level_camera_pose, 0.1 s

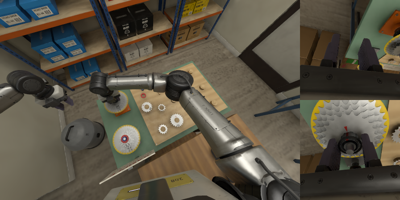R -210 539 215, 0 100 0, 91 0 42, 41. L -429 485 164, 9 98 -15, 85 0 52, 37. Base. Camera 687, 0 93 36, 100 0 0
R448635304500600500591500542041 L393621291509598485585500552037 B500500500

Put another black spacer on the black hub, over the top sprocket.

R447635304500600500591500542031
